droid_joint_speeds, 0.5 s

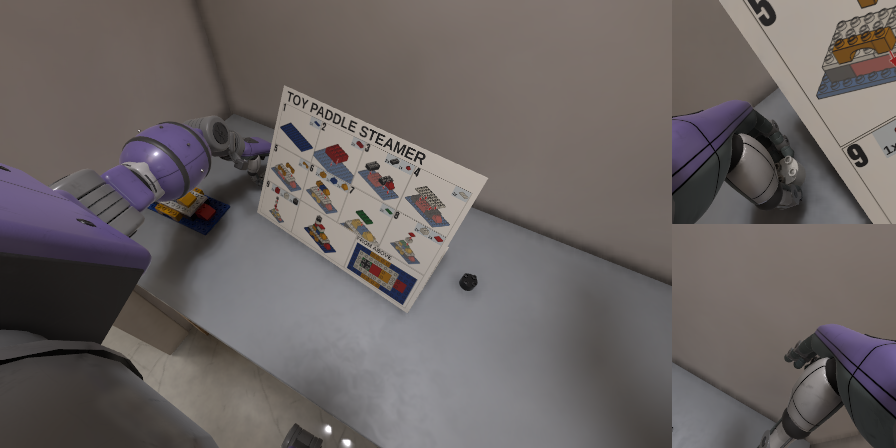R joints 131 44 -62 95 -101 107 -133, 494 -192 599, 0 0 -100, 100 0 0, 96, tips 15 -12 123, 21 106 124, 4 106 125, -13 107 122. L joints 45 46 -20 52 69 -40 -29, 528 480 21, 0 0 -100, -100 7 0, 31, tips 15 -24 125, 24 -69 126, 6 -70 125, -10 -41 66. Torso joints 475. Base. Head 30 55. Camera 127 36 613, 50 29 -82, 50 -87 0

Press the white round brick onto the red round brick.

[0.00, 0.00, 0.00, 0.00, 0.00, 0.00, 0.00, 0.00, 0.000, 0.000, 0.000, 0.000, 0.000, 0.000, 0.000, 0.000, 0.000, 0.000, 0.000, 0.000, 0.00, 0.00, 0.00, 0.00, 0.00, 0.00, 0.00, 0.89, 0.004, -0.040, -0.012, -0.002, 0.021, -0.005, -0.001, 0.020, -0.006, 0.000, 0.000, -0.004, 0.000, 0.000, 0.000, 0.000, 0.00, 0.00]
